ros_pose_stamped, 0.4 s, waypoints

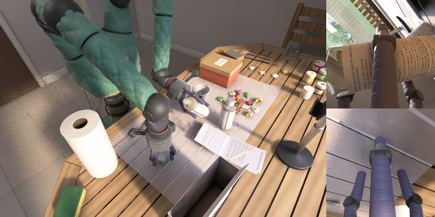R 680 -239 28, 0 0 -100, 86 -50 0, 60. L 691 -14 104, 98 -11 -18, -15 24 -96, 69. Camera 956 -482 624, -51 50 -70, 75 66 -6
right_pose: {position: {x: 0.6801, y: -0.2388, z: 0.0285}, orientation: {x: -0.867, y: -0.498, z: 0.002, w: 0.000}}
right_gripper: {position: 0.0596}
left_pose: {position: {x: 0.6914, y: -0.0144, z: 0.1044}, orientation: {x: -0.445, y: 0.624, z: -0.428, w: 0.478}}
left_gripper: {position: 0.0690}

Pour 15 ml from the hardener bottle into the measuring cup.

right_pose: {position: {x: 0.6792, y: -0.2385, z: 0.0209}, orientation: {x: -0.867, y: -0.499, z: 0.001, w: -0.001}}
right_gripper: {position: 0.0196}
left_pose: {position: {x: 0.6912, y: -0.0143, z: 0.1050}, orientation: {x: -0.445, y: 0.624, z: -0.428, w: 0.478}}
left_gripper: {position: 0.0594}
